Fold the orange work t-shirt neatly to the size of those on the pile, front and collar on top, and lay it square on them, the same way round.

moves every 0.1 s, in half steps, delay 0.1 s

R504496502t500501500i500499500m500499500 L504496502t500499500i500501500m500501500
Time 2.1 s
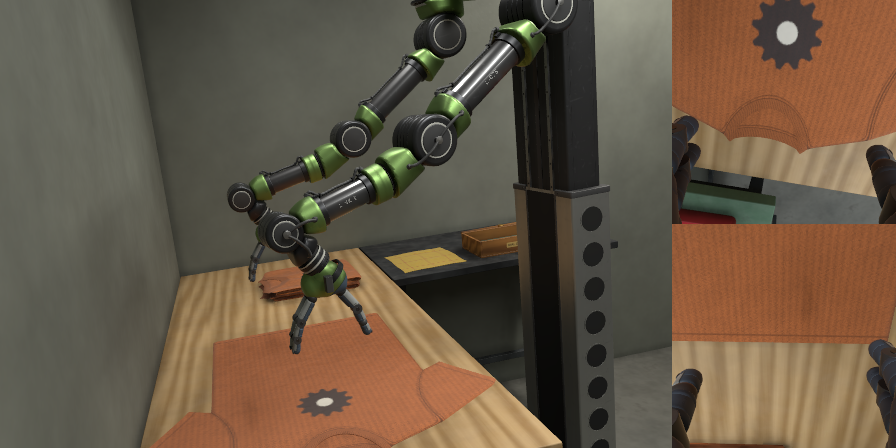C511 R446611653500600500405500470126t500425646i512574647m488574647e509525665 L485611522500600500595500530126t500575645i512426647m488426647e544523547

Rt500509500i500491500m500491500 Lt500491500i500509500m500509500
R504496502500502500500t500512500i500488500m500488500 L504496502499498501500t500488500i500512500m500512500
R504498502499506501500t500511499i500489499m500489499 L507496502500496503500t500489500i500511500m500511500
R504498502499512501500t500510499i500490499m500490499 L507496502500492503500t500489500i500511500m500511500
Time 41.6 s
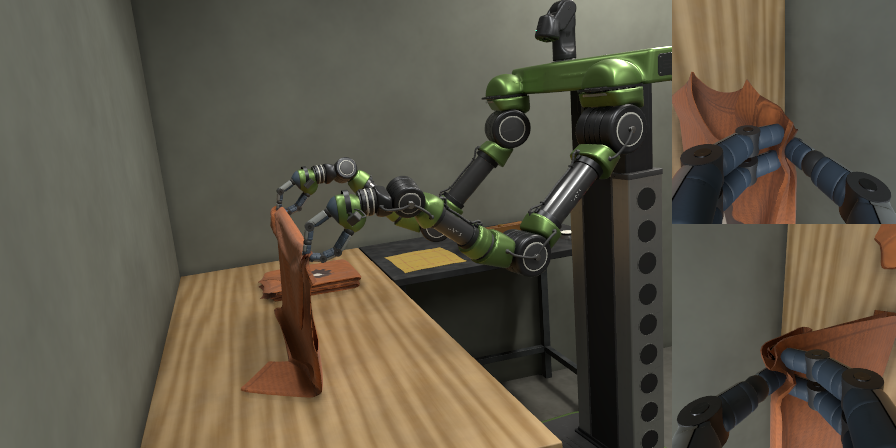C511 R448576707425564485559576527000t500494644i512506646m488506646e570605719 L479576554425564485435424497000t500509646i512492646m488492645e601599589

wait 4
R506500500 L506500500
R508504500 L508504500
R513508502501500499500 L513510502
R518514505500500497500 L518514502500500497500
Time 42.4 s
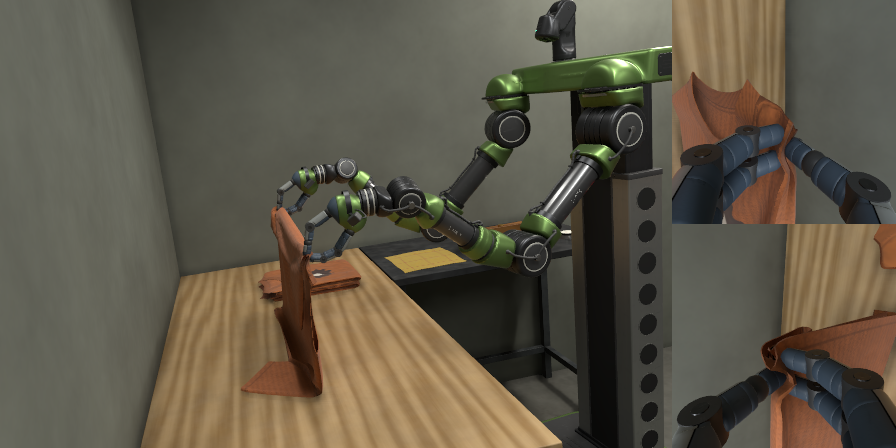C511 R449576706425564485559576527000t500494644i512506646m488506646e570606719 L479576554425564485435424497000t500509646i512492646m488492645e601599589

R524520505500500497500 L525520504
R531526507500500497500 L532526505502500496500
R538534506502500496500 L538534506502500496500
R542540507502500493500 L544538506500500494500
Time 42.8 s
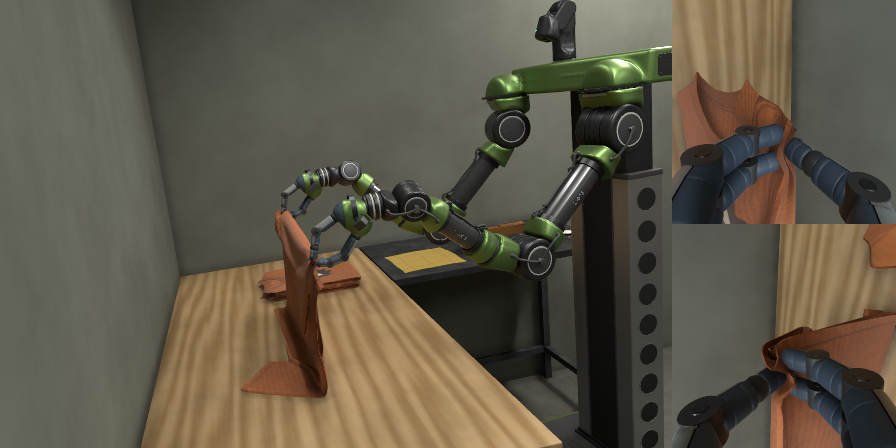C511 R452580707426566485561575528000t500494644i512506646m488506646e574608719 L483580555426566486434425496000t500509646i512492646m488492645e604603590

R549546509502500493500 L549548509502500493500
R553552510502500493500 L555552509502500493500
R559558511502500493500 L559556511502500493500
R562560511502500493500 L563558512502500493500
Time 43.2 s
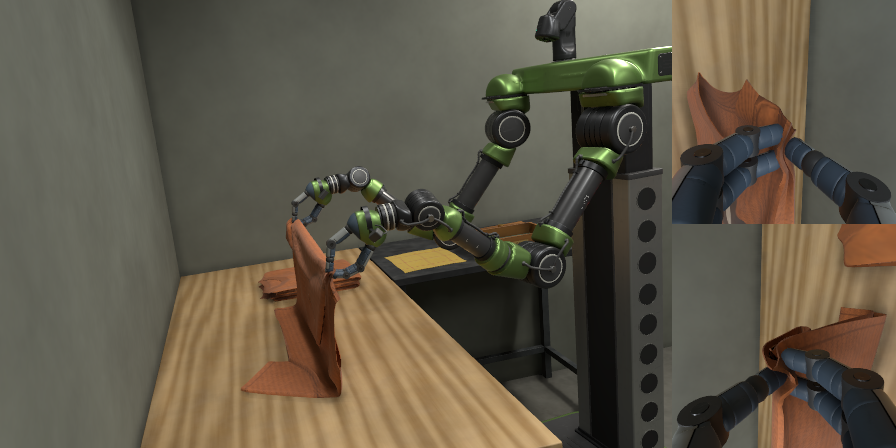C511 R460588709429569486563572528000t500494644i512506646m488506646e581614720 L491589557429569486431428496000t500509646i512492646m488492645e611609592

R563560512500500492500 L563562512502500493500
R563560512500500492500 L563562512502500493500
R563560512502500493500 L563562512502500493500
R562560511502500493500 L563560512502500493500
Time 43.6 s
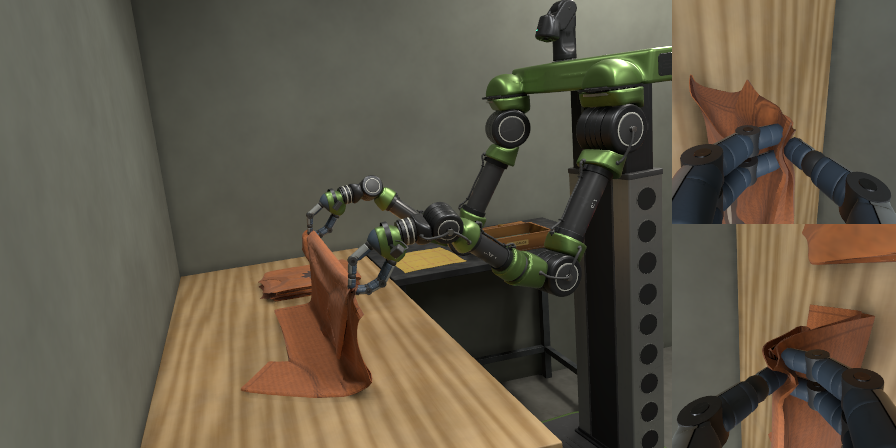C511 R471600711432572486567569529000t500494644i512506646m488506646e593620720 L502600559432572487428431495000t500509646i512492646m488491645e622616595

R563560512502500493500 L563560509502500493500
R562560513502500493500 L563560509500500492500
R562560513502500493500 L562560511500500492500
R562560511502500493500 L562560513502500493500
